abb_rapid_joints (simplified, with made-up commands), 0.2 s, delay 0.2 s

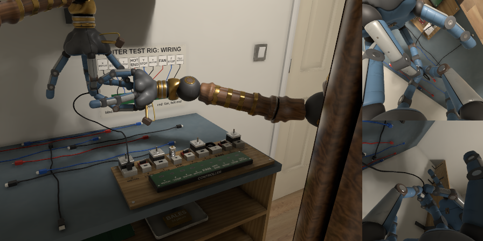R joints 39 26 -87 100 88 -21 -60, 627 247 237, 33 94 0, 0 0 100, 8, tips 0 -14 178, 130 0 169, 0 14 178, -129 0 169. L joints 56 68 -83 112 72 -104 53, 629 267 244, 0 0 -100, -100 0 0, 6, tips 0 13 178, 116 0 177, 1 -13 178, -116 0 177. Torso joints 484. Base. Camera -176 386 451, 82 -44 -37, -47 -88 1
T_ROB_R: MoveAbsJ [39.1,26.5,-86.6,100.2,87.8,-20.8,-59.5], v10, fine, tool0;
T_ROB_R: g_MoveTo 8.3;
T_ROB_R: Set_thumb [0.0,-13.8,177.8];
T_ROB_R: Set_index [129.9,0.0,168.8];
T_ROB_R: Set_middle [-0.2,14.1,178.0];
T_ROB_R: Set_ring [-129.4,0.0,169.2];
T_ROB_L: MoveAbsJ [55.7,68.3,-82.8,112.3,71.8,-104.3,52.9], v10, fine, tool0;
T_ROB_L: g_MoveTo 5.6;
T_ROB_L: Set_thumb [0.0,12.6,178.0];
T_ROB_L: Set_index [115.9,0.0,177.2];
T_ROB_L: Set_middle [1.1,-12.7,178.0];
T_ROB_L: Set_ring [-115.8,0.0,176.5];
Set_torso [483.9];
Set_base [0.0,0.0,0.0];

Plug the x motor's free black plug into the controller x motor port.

T_ROB_R: MoveAbsJ [39.1,26.3,-86.7,100.1,88.0,-20.9,-59.9], v10, fine, tool0;
T_ROB_R: g_MoveTo 0.0;
T_ROB_R: Set_thumb [0.0,9.3,162.7];
T_ROB_R: Set_index [119.4,0.0,175.0];
T_ROB_R: Set_middle [-0.2,-18.3,153.6];
T_ROB_R: Set_ring [-118.9,0.0,175.4];
T_ROB_L: MoveAbsJ [59.3,68.2,-82.9,111.6,76.4,-98.7,49.6], v80, fine, tool0;
T_ROB_L: g_MoveTo 0.0;
T_ROB_L: Set_thumb [0.0,12.7,178.0];
T_ROB_L: Set_middle [1.3,-13.2,178.0];
T_ROB_L: Set_ring [-116.4,0.0,176.6];
Set_torso [484.8];
Set_base [0.0,0.1,0.0];
